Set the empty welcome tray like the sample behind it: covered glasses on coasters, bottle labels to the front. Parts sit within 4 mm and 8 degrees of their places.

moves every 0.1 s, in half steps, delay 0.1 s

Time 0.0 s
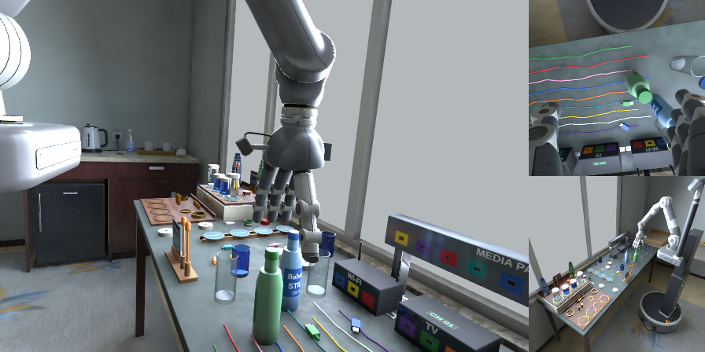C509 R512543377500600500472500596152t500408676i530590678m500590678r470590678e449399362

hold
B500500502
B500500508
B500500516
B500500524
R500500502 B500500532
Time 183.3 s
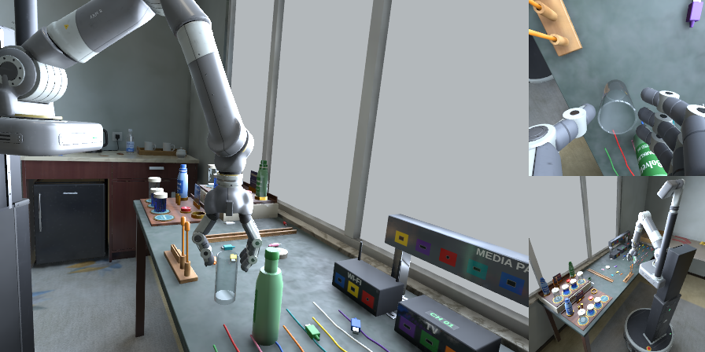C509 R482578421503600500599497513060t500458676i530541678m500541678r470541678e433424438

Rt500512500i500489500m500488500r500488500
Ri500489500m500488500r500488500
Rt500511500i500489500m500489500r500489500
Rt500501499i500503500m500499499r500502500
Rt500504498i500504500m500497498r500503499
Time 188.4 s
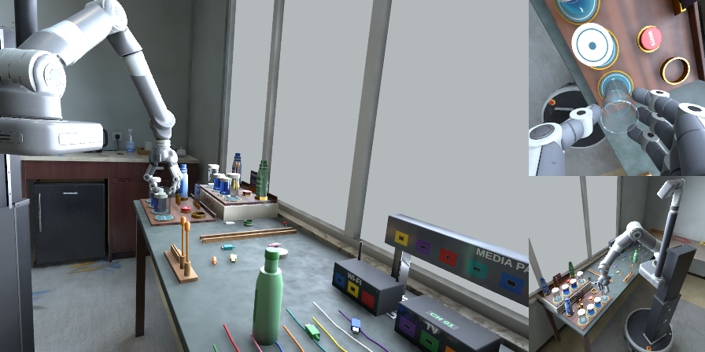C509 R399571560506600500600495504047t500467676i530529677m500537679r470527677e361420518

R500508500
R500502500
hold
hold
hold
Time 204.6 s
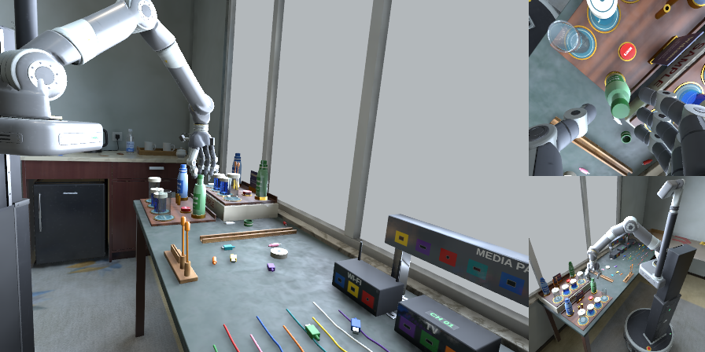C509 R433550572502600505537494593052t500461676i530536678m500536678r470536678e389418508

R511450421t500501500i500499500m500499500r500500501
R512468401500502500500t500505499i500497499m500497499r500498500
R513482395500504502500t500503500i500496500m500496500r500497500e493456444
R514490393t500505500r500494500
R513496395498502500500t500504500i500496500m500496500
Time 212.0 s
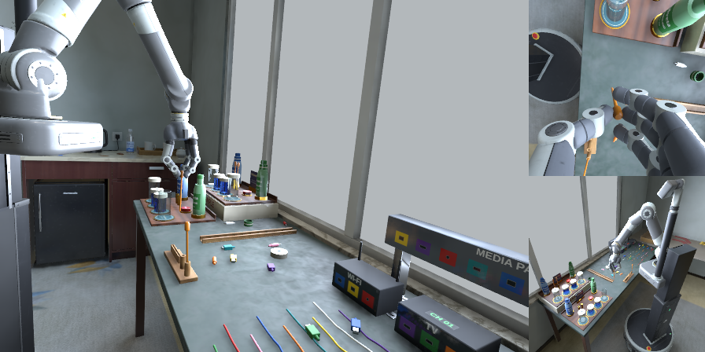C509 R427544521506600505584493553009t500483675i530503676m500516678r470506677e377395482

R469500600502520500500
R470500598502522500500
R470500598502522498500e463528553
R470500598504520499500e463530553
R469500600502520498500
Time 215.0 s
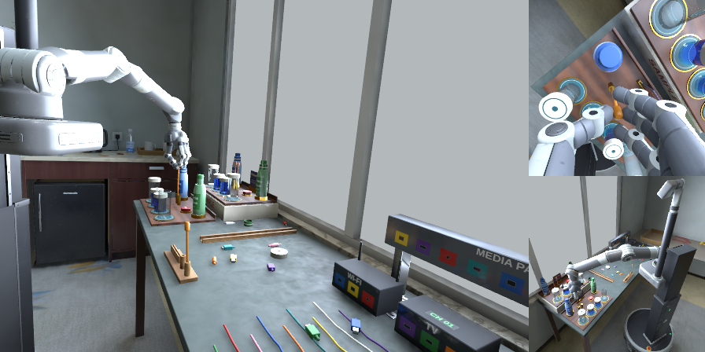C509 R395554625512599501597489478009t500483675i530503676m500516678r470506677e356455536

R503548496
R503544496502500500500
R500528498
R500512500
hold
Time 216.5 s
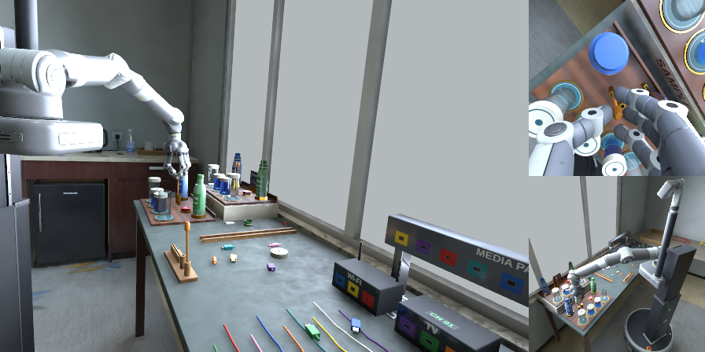C509 R395566625512599502597489478014t500481676i530505676m500518678r470508677e356460537

Rt500497500i500514502m500502500r500511501
Rr500509501
Ri500506501
R500496500t500499500i500504500m500500499r500504500
R500478498i500503500m500501500
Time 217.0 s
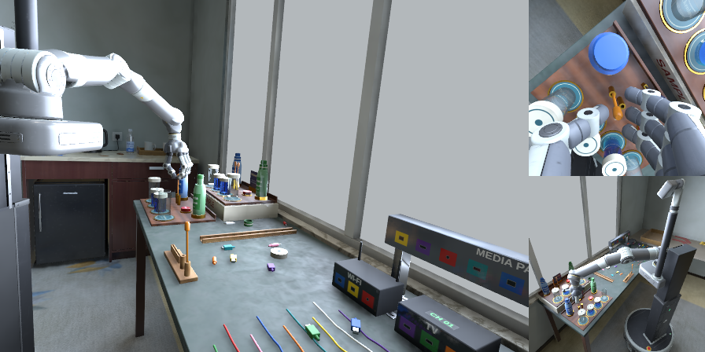C509 R395566625512599502597489478022t500477676i530519678m500522678r470520678e356460537

R503458494t500496500i500505500m500504500r500505500
R516444478500502502500t500488500i500512500m500512500r500512500e496452487
R531442459t500486500i500514500m500513500r500513500e497436481
R548450443
R558460431498502502500
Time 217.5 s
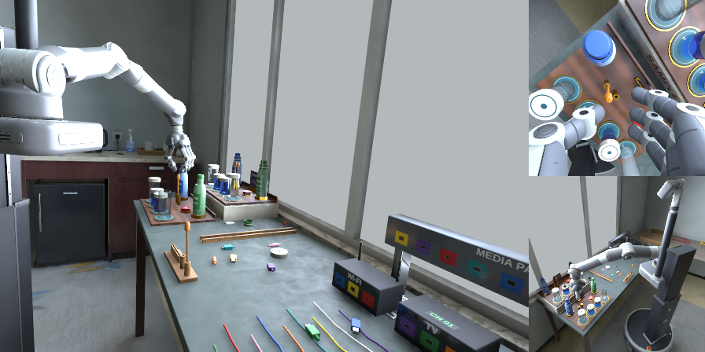C509 R399555620511599503597490478039t500468676i530531678m500531678r470531678e355449534

R567468426i500502500m500502500
R571474427498502502500
R574480429
R578486432498502502500
R582490434
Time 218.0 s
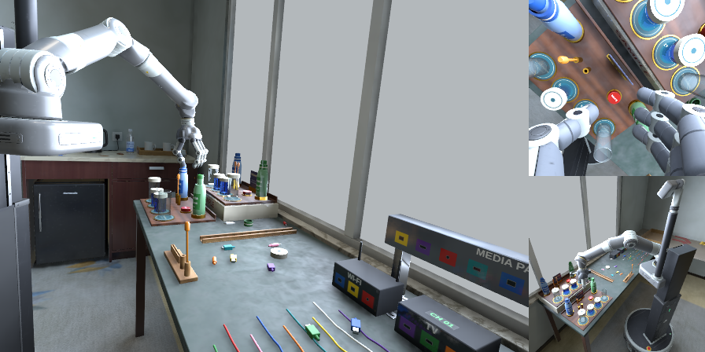C509 R417546600510600502597491476051t500462676i530536678m500536678r470536678e362432526

R583494437498502502500
R587500441
R588506446500502502500
R591512450500502502500
R593516452e553522499
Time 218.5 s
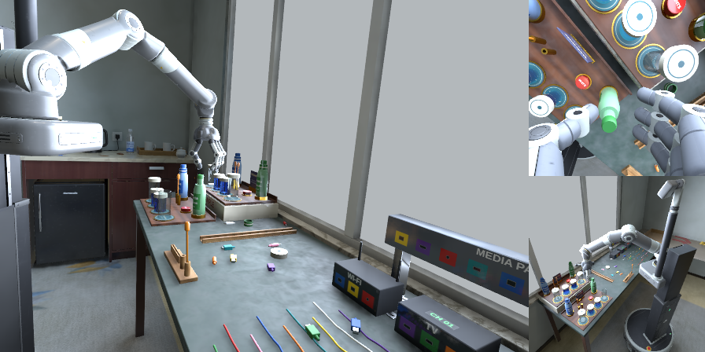C509 R441546583508600501596493475051t500462676i530536678m500536678r470536678e376428521

R592524458498502502500e555532499
R589532462
R591540466500502500500
R588548472500502500500
R579558477500502500500
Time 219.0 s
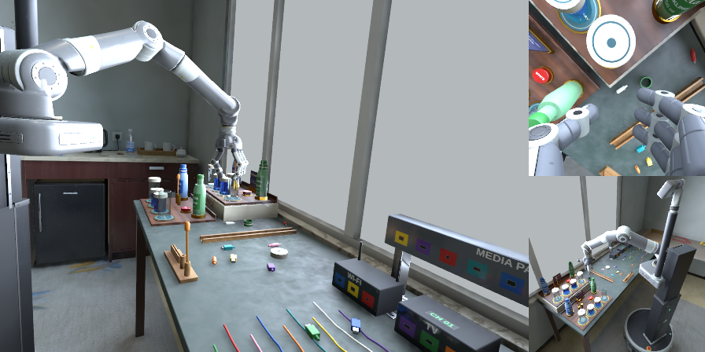C509 R467554572506600499596494473051t500462676i530536678m500536678r470536678e393438520

R574568482502502500500
R563578484502502500500
R553588488500502500500
R537594494500502500500
R523594498
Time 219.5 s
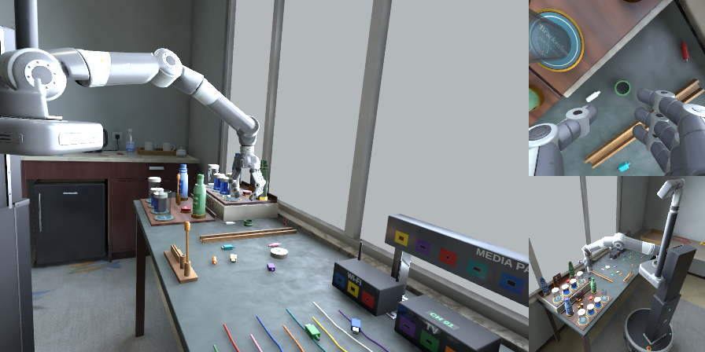C509 R486574566504600498596495471051t500462676i530536678m500536678r470536678e410460518

R511576498502502500500
R504554501
R500528502
hold
hold
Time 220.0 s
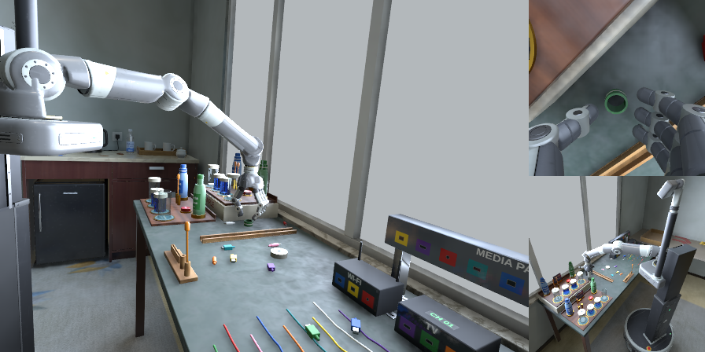C509 R489592566503600499595496470051t500462676i530536678m500536678r470536678e416477516

hold
R500518500
R502534500
R502538500t500503500i500498500m500498500r500499500
R502530500t500502500
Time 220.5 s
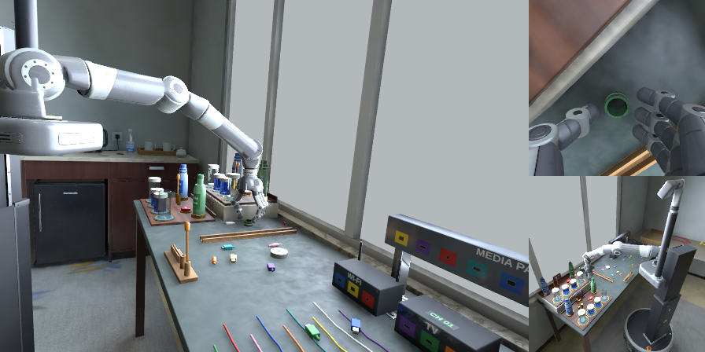C509 R489596566504600499595496470051t500462676i530536678m500536678r470536678e416480516

R500518500t500503500
Rt500501500i500500501r500501500
Ri500499500r500499500
Rt500504500i500496500m500496500r500496500
Rt500512500i500487499m500488500r500488500
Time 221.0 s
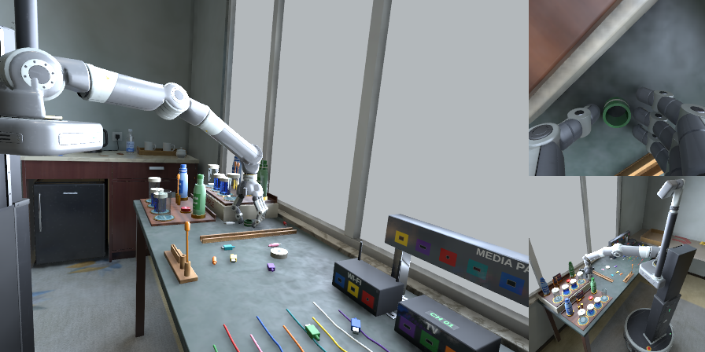C509 R490600566504600499595496470047t500464676i530534678m500534678r470535678e417484515

Ri500488500
Rt500502500i500499500m500499500r500499500
Rt500503499i500501500m500499499r500502500
Rt500503498m500498498
Rt500506498i500497499m500494498r500497499
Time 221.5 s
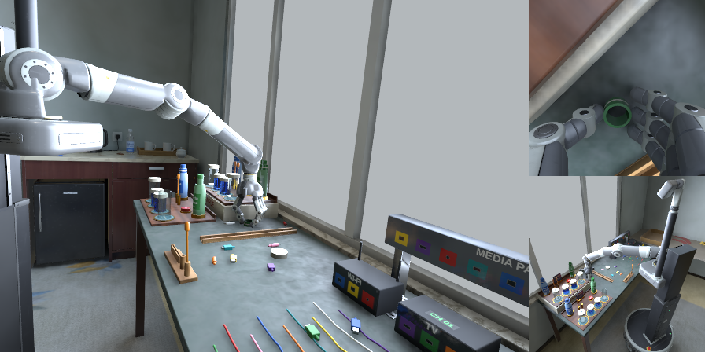C509 R490600566504600499595496470035t500470676i530527678m500529678r470528678e417484516

Rm500494499
Rt500504499
Rr500499500
hold
R500496498
R497478495
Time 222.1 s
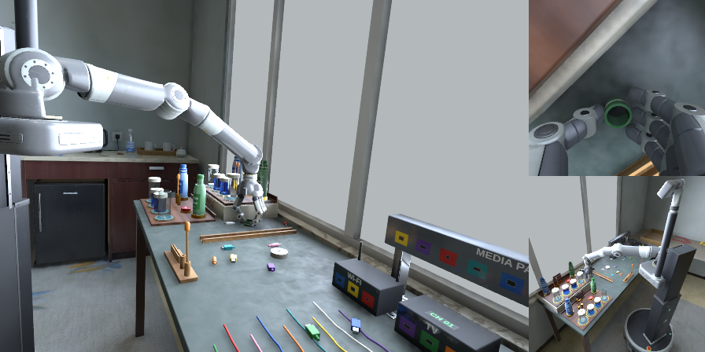C509 R490600566504600499595496470034t500472675i530524677m500529679r470525677e417484515

R491456490
R480442476500498500500
R466438462
R455434454498498500500e460388508
R446432448498498500500e453388500
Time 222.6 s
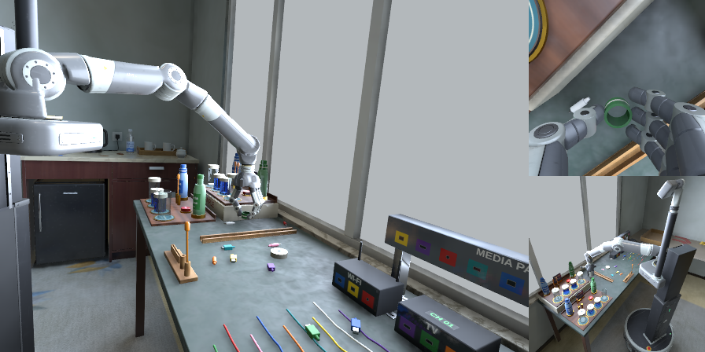C509 R485588561504600500596496471034t500472675i530524677m500529679r470525677e413465517

R437430449500496502500e455392491
R435430453e452398484
R434428461498498502500e448406481
R427428474
R424428492498498502500
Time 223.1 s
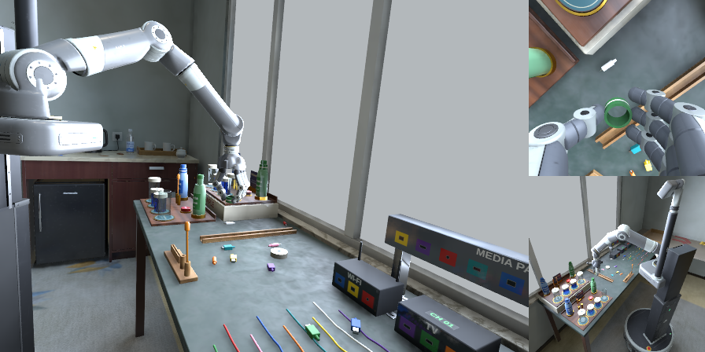C509 R468569548504600500596496474034t500472675i530524677m500529679r470525677e399434514

R424428508498496502500
R427432524
R430438543498498502500
R433446562498496502500
R439454573
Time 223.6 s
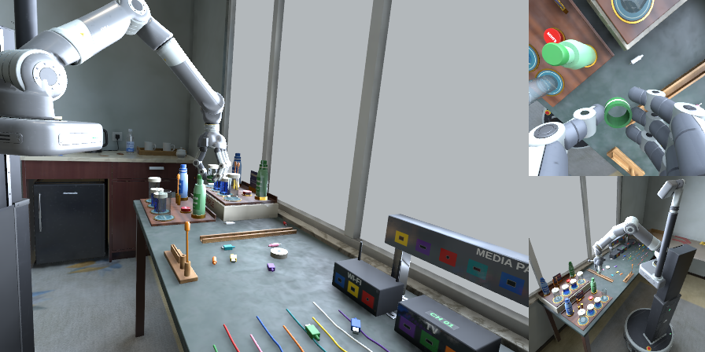C509 R447550552504600500597496476034t500472675i530524677m500529679r470525677e382417510

R449470579498498500500
R456486580
R468506562500498502500
R482524536
R496524513
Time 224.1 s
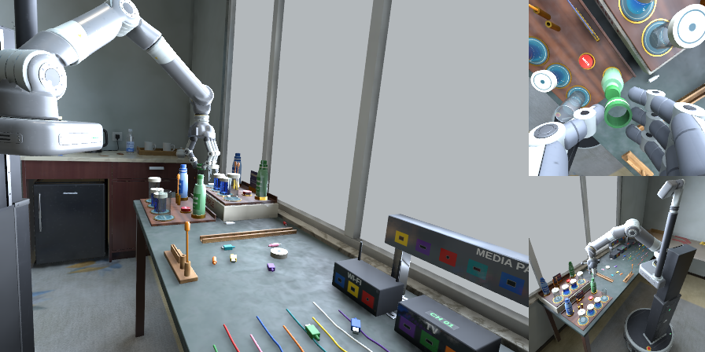C509 R434543572504600499598496478034t500472675i530524677m500529679r470525677e373419515

R500510502
R500502500
hold
hold
R500504498501500496500
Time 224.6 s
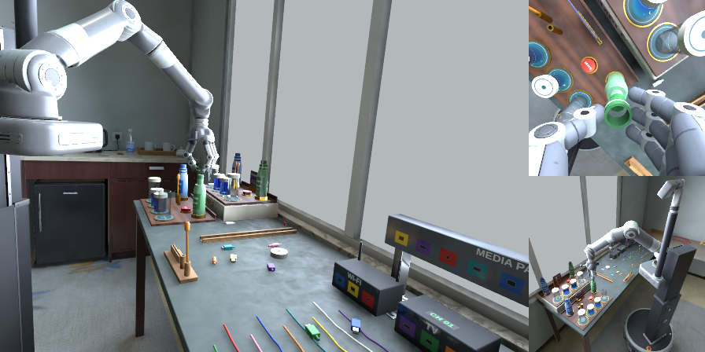C509 R433547574504600499598496478034t500472675i530524677m500529679r470525677e373422517

R500510500501500494500m500493498
R500514500499500494500
R500516500
R500522500
R500532500
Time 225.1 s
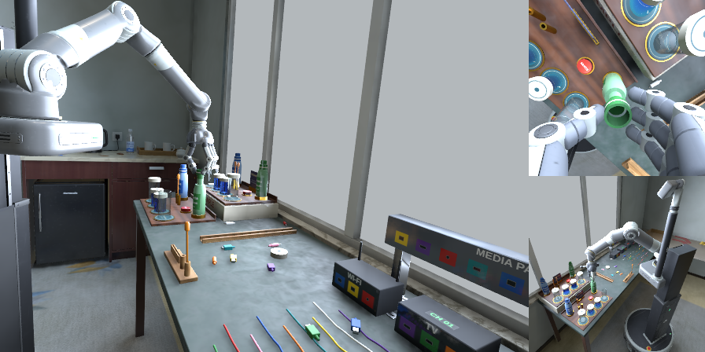C509 R433550574507600499597492478033t500472675i530524677m500528678r470525677e371423518

R500540500
R500542500
R500532500
R498516498
R500504500
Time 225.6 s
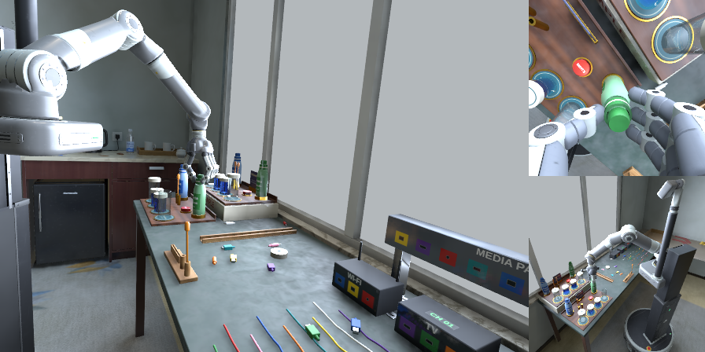C509 R433560575507600498597492478033t500472675i530524677m500528678r470525677e373428522

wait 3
Rt500502500m500497499
Rt500499500m500501500
Rt500498500i500502500m500502500r500502500
Rt500497500i500504500m500503500r500504500
Rt500496500i500505500m500504500r500505500
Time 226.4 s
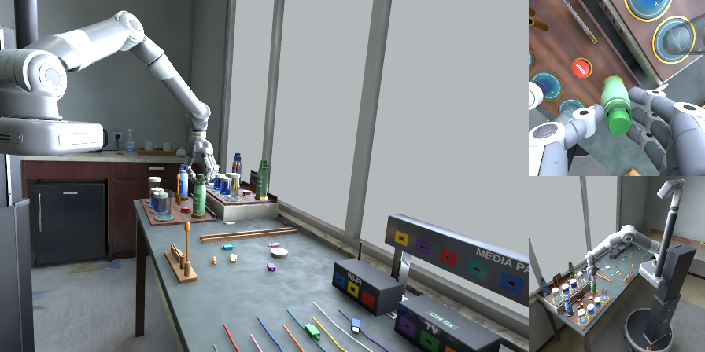C509 R433560575507600499597493478037t500470676i530525677m500530678r470526677e374429522

Rt500495500i500507500r500505500
Rr500504501
Rt500497500i500504501r500503501
hold
Ri500502501r500502500
R500486498t500498500i500502500m500501500r500503500
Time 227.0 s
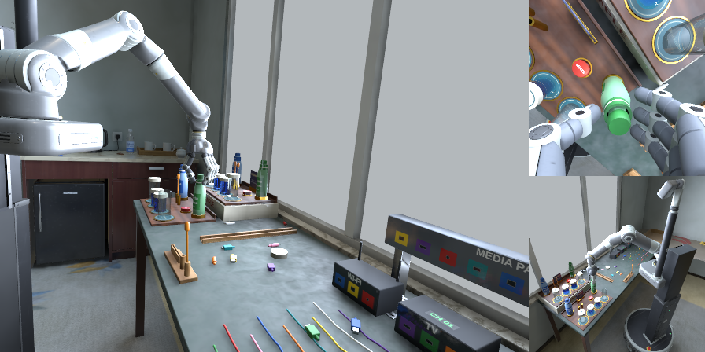C509 R433560575507600499597492478046t500465676i530533678m500534679r470532678e374429522

R500466498t500499500i500501500m500500499r500501500
R503446496t500491500i500509500m500508500r500509500
R508434491t500488500i500512500m500512500r500512500
R527442474e502468476
R550462454500500502500e520476477
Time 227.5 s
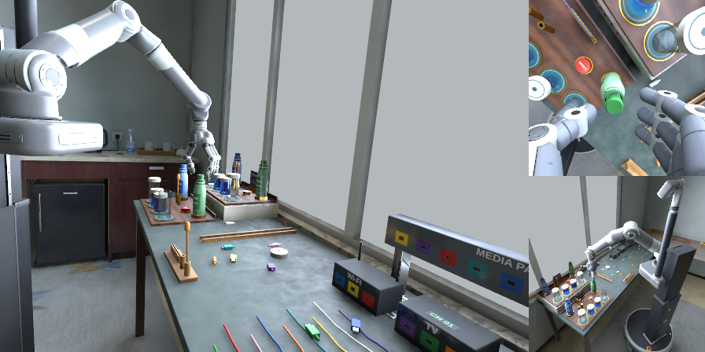C509 R435548573508600499597492479062t500457676i530542678m500542678r470542678e372422518

R565486438
R574502431
R574512429
R573518429
R572524431500500502500
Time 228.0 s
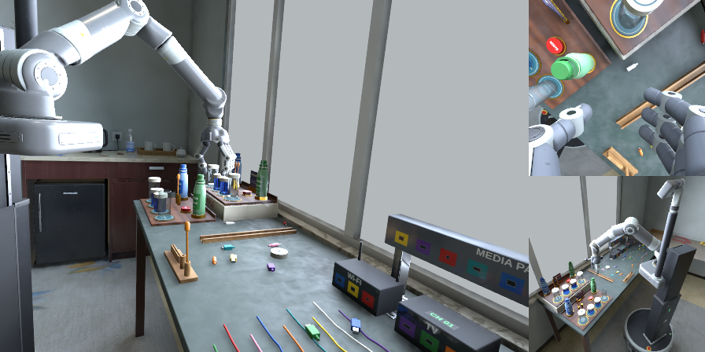C509 R454546555507600499597493478070t500452676i530546678m500546678r470546678e382418511

R574528431
R574530431
R570530432
R570534432502500500500
R570536432
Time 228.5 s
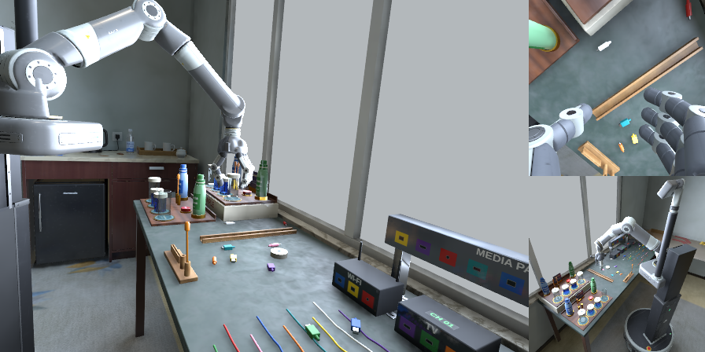C509 R474555536505600499598495479070t500452676i530546678m500546678r470546678e398423506

R570538432500500500500
R570538434
R570540434500500500500
R568542434
R567546436
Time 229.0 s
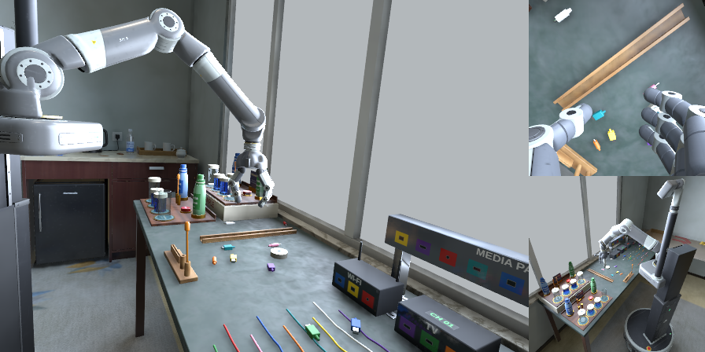C509 R493566517504600499598496479070t500452676i530546678m500546678r470546678e415432499

R567546438e553552472
R565548438502500500500e554558470
R563552437
R560558441
R555562446500500500500
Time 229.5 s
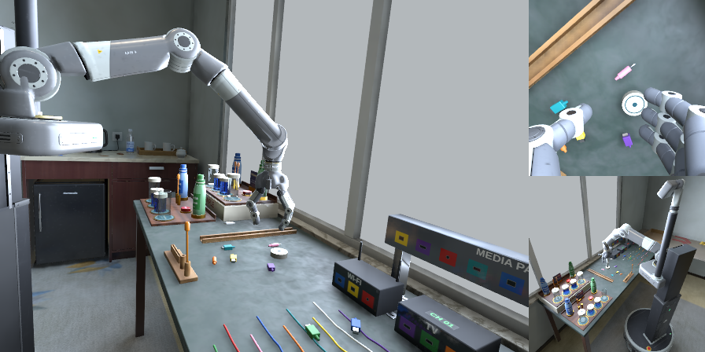C509 R511580499503600499598497479070t500452676i530546678m500546678r470546678e431448490

R543558462
R524552480
R507534493
hold
R500500500
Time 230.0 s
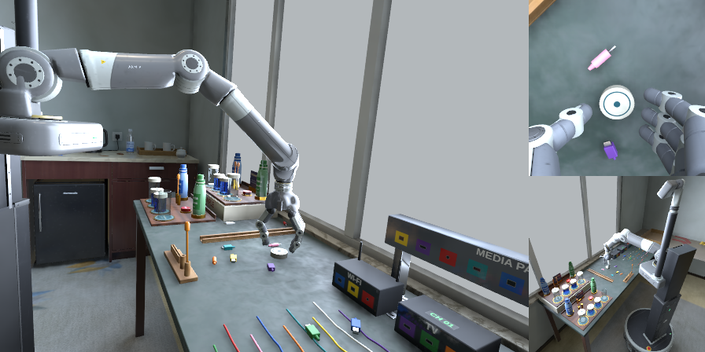C509 R519593492503600499598497479070t500452676i530546678m500546678r470546678e439464484

hold
hold
R500508502
R502522500t500501500i500499500m500499500r500499500
R502532500t500503500
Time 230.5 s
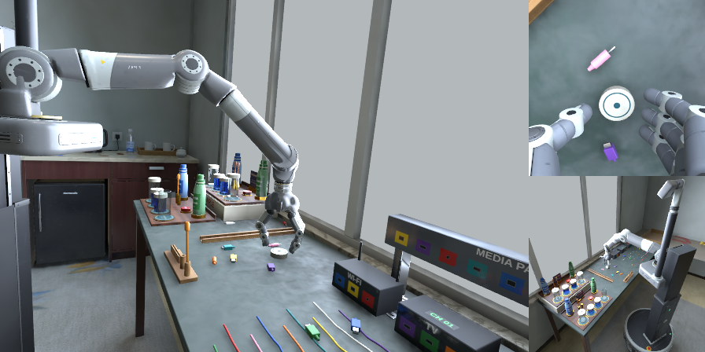C509 R519595492503600499598497479070t500452676i530546678m500546678r470546678e440464484

R502530500i500498500m500498500r500498500
R500520500t500502500r500499500
Rt500499500i500499500r500499500
Rt500499500
Rt500505500i500495500m500495500r500495500
Rt500511500i500488500m500488500r500488500
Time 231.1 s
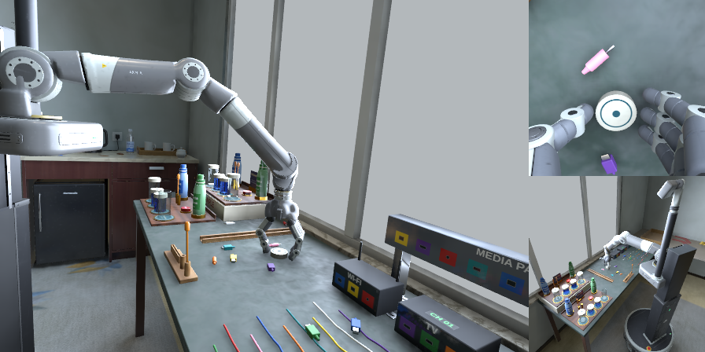C509 R520600492503600499598497479067t500454676i530544678m500544678r470545678e441469483

Rt500503500i500498500m500498500r500498500
Rt500503500i500497500m500497500r500497500
Ri500499500r500499500
Rt500504499i500496499m500496499r500496499
hold
hold
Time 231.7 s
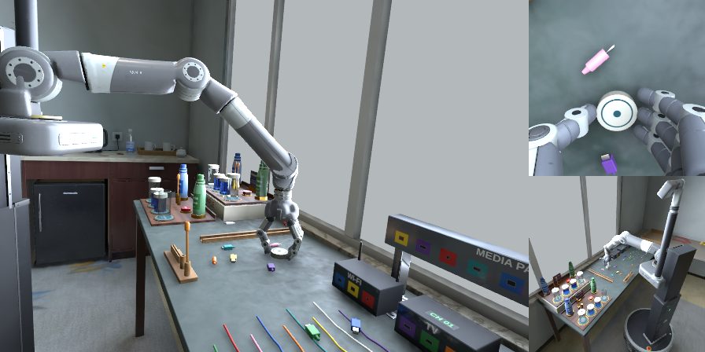C509 R520600492503600499598497479055t500460676i530536678m500538678r470536678e441469483

R493480503
R485458508
R462446522t500502500
R438448534500498500500
R424452544
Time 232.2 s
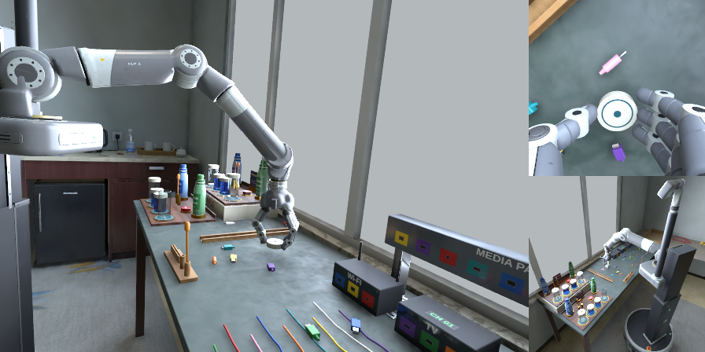C509 R513591496504600500598497479054t500461675i530535677m500538678r470535677e438460486

R417458547
R413462549498498502500
R413466549
R413468549500498502500
R413470549
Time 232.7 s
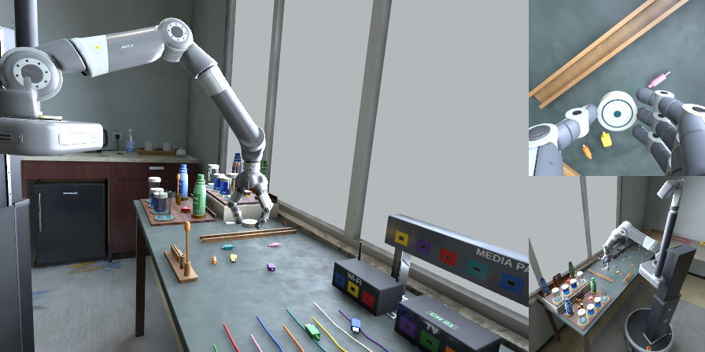C509 R490580509504600499598496481054t500461676i530535677m500538678r470535677e423439496

R413472549500498502500
R413472550
R413474550500498502500e434464530
R411474548
R411476548500498502500
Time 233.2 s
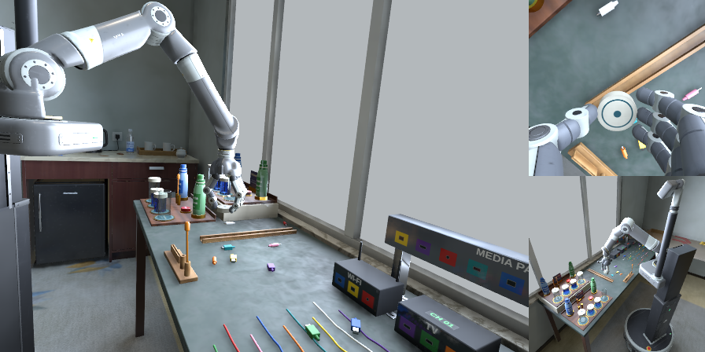C509 R465572523504600500598496483054t500461676i530535677m500538678r470535677e406427503

R411476550
R411478550500498500500
R411480550
R413480550500498502500
R413480550500498502500
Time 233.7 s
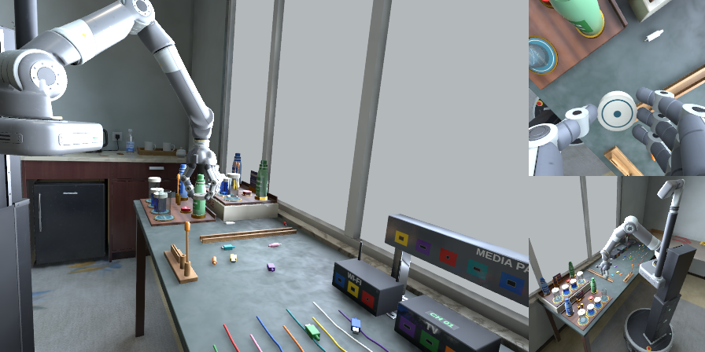C509 R440566537504600500599496484054t500461676i530535677m500538678r470535677e388418508

R411482548
R409484550500498500500
R411486550500496500500
R411488550
R415492547
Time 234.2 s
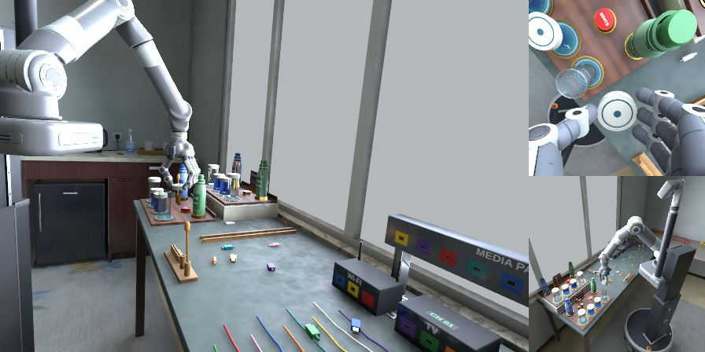C509 R415561551504600500599496486054t500461676i530535677m500538678r470535677e369414511

R422498542500498502500
R446510530
R471520517
R489516506
R498504502
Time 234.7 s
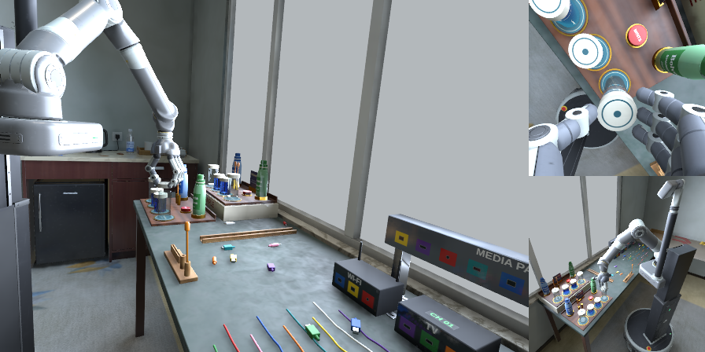C509 R400563560503600499599497487054t500461676i530535677m500538678r470535677e359416514

hold
hold
R500512500
R500524500
R500524498
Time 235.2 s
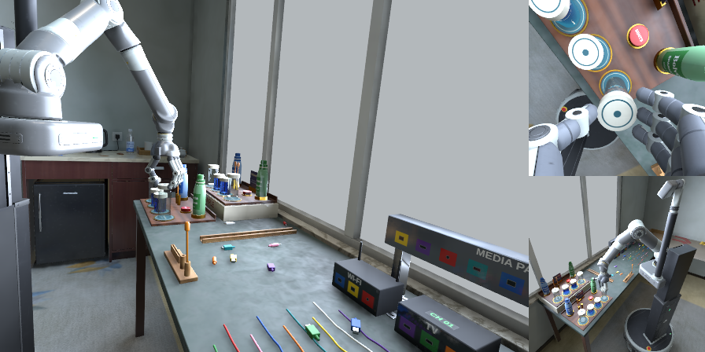C509 R400565560503600500599497487054t500461676i530535677m500538678r470535677e359416515

R500518498
hold
hold
hold
hold
R500510500
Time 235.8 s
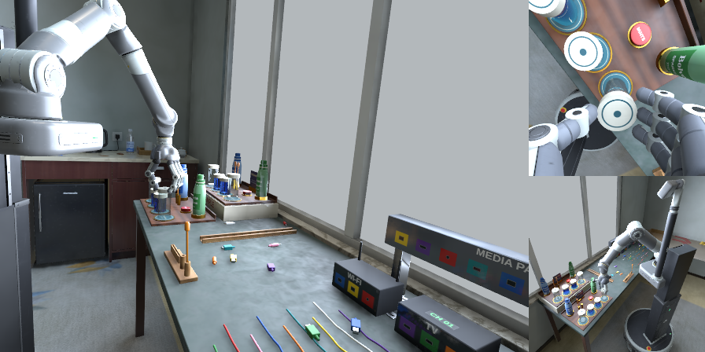C509 R400568560503600500599497487054t500461676i530535677m500538678r470535677e360419517

R502518500
Rt500501500m500499500
Rt500499500i500501500m500501500r500501500
Rt500498500i500503500m500502500r500503500
R498500500t500496500i500504500m500504500r500504500
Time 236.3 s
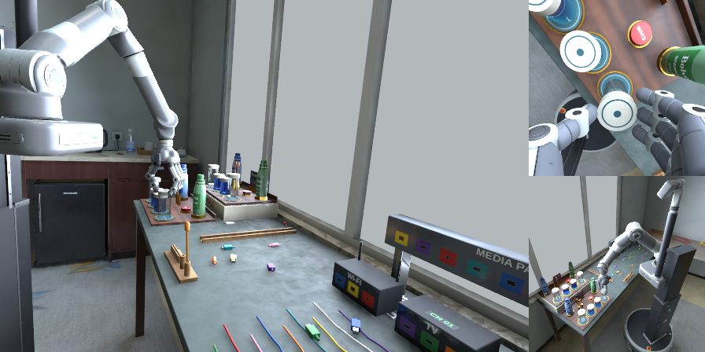C509 R400571560503600500599497487054t500461676i530535677m500539678r470535677e361420518

Rt500495500i500505500m500505500r500505500
Ri500505500m500503500r500505500
R500500498i500504500
hold
Ri500502501r500502501
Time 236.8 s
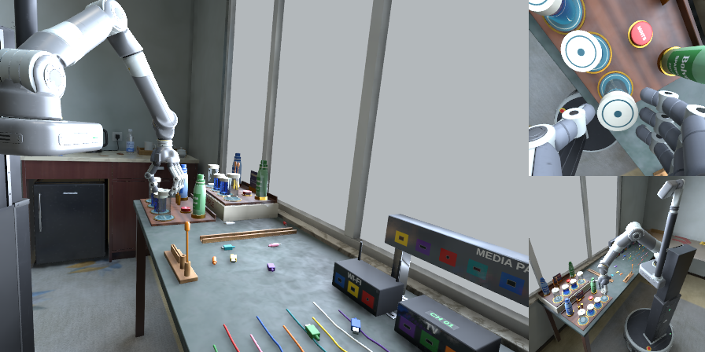C509 R400571560503600500599497487063t500456676i530541677m500543678r470541677e361420518

R500496500t500504500i500496501m500496500r500497501
R501482496t500512500i500489500m500488500r500488500
R504466487i500488500m500488500r500488500
R516464462t500512500i500488500m500488500r500488500
R530468438t500504500i500498500m500498500r500499500e509464467
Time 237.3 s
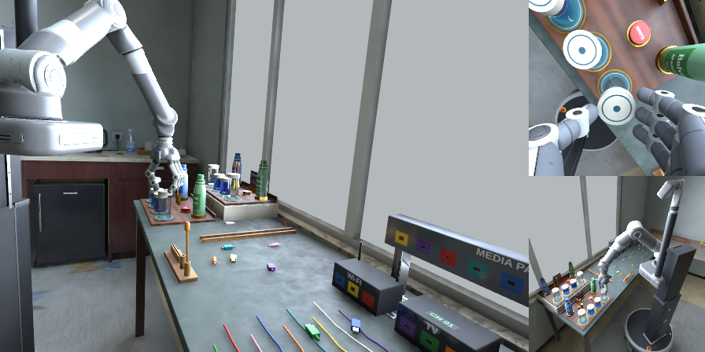C509 R400567559503600500599497487048t500463676i530534678m500534678r470534678e360417516

R540472419t500503500i500499500m500498500r500498500e518462462
R541476409498500498500t500503500i500496500m500496500r500497500e530460456
R542480404t500505500m500495500r500495500e534464453
R544482404i500495500m500495500r500495500e534468453
R544484406t500502500i500499500m500499500r500499500e536472455
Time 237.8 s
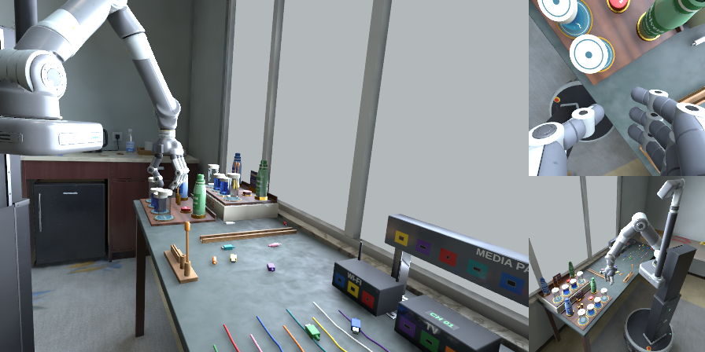C509 R410560537504600500599496487033t500470676i530527678m500527678r470528678e367406504

R544486406t500503500i500499500m500498500r500498500e536474455
R542488406t500501500i500499500r500499500e534478455
R542488404t500502500i500498500r500498500
R544488404t500500501i500499500r500499500
R544490406498500498500
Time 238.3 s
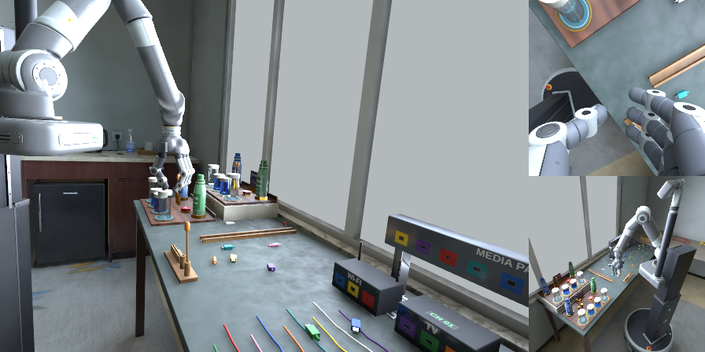C509 R422556510504600500599496487027t500474676i530524678m500524678r470525678e378399490

R544492406
R542492404
R544492404t500500499
R544492404
R544494406
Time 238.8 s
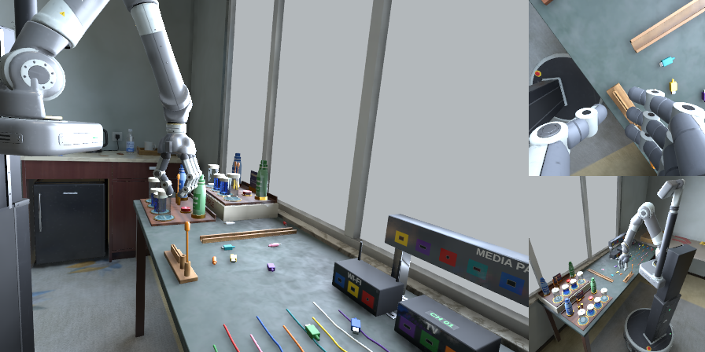C509 R435553483505600500599495487027t500474676i530524678m500524678r470524678e387396475

R544496406
R544498404
R544500404498500498500
R541504409
R536510419
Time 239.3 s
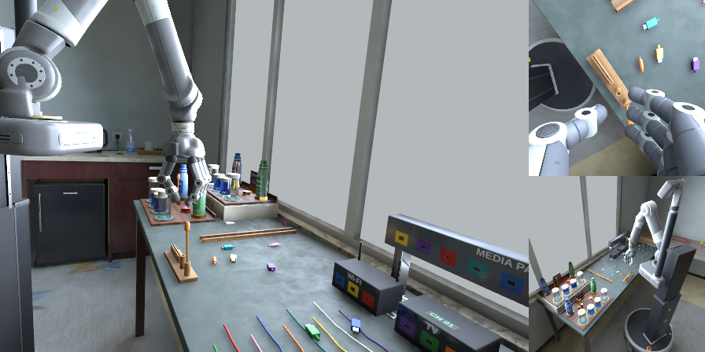C509 R447552456505600500599495487027t500474675i530524678m500524678r470524678e397396461

R526520443
R515524468
R506516487
hold
hold
